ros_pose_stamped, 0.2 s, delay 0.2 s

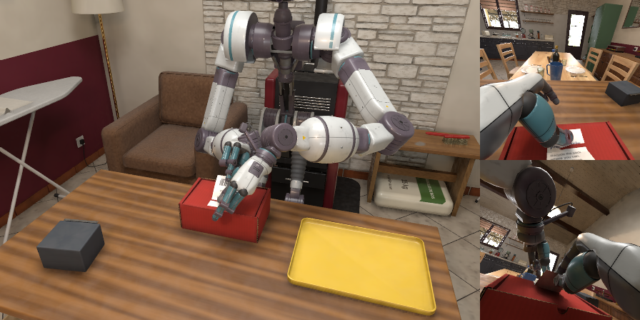R 753 -11 134, 89 2 -45, 45 -19 87, 0, tips 22 49 152, 25 65 155, 9 55 79. L 871 5 113, 21 -56 -80, -97 -19 -12, 45, tips 25 -15 153, 21 -106 155, 9 -55 93. Base. Camera 1627 307 699, -84 -27 -48, -30 95 -1
right_pose: {position: {x: 0.7535, y: -0.0115, z: 0.1341}, orientation: {x: 0.655, y: 0.545, z: 0.409, w: 0.327}}
right_gripper: {position: 0.0000}
right_thumb: {thumb_x: 0.0217, thumb_y: 0.0492, thumb_z: 0.1524}
right_index: {index_x: 0.0252, index_y: 0.0646, index_z: 0.1547}
right_middle: {middle_x: 0.0089, middle_y: 0.0554, middle_z: 0.0790}
left_pose: {position: {x: 0.8708, y: 0.0048, z: 0.1134}, orientation: {x: 0.718, y: -0.619, z: 0.278, w: 0.153}}
left_gripper: {position: 0.0453}
left_thumb: {thumb_x: 0.0249, thumb_y: -0.0147, thumb_z: 0.1532}
left_index: {index_x: 0.0214, index_y: -0.1059, index_z: 0.1546}
left_middle: {middle_x: 0.0087, middle_y: -0.0548, middle_z: 0.0931}
base: {forward: 0.0000, left: 0.0000, turn_left: 0.000}

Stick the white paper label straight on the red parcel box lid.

right_pose: {position: {x: 0.7577, y: -0.0120, z: 0.1329}, orientation: {x: 0.699, y: 0.581, z: 0.324, w: 0.263}}
right_thumb: {thumb_x: 0.0217, thumb_y: 0.0482, thumb_z: 0.1524}
right_index: {index_x: 0.0250, index_y: 0.0662, index_z: 0.1548}
right_middle: {middle_x: 0.0089, middle_y: 0.0554, middle_z: 0.0794}
left_pose: {position: {x: 0.8698, y: 0.0036, z: 0.0997}, orientation: {x: 0.718, y: -0.621, z: 0.277, w: 0.147}}
left_gripper: {position: 0.0629}
left_thumb: {thumb_x: 0.0142, thumb_y: 0.0025, thumb_z: 0.1512}
left_index: {index_x: 0.0214, index_y: -0.1061, index_z: 0.1546}
left_middle: {middle_x: 0.0088, middle_y: -0.0548, middle_z: 0.0932}
base: {forward: 0.0000, left: 0.0002, turn_left: 0.000}
